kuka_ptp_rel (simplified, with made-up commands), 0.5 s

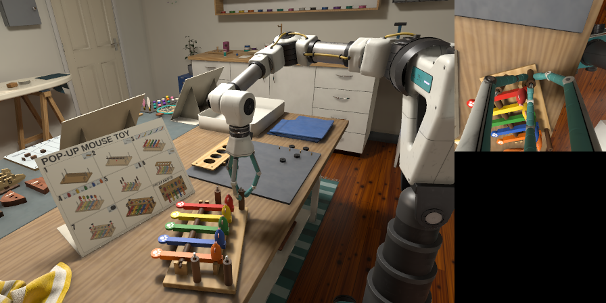R joints 96 37 -110 102 -90 71 104, 475 -82 77, -1 4 -100, -77 64 3, 14, tips 0 -11 198, 11 7 199, -13 8 199. Torso joints 338. Base. Camera 313 690 612, 23 -87 -44, -97 -23 -4

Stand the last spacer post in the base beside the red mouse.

PTP_REL {A1 -0.10, A2 -0.17, A3 -0.32, A4 -0.31, A5 -0.04, A6 -0.37, A7 -0.13}
GRIP(14.7)
SET_thumb({thumb_x 0.0, thumb_y -11.5, thumb_z 3.5})
SET_index({index_x 16.6, index_y 8.1, index_z 6.3})
SET_middle({middle_x -19.6, middle_y 10.2, middle_z 8.1})
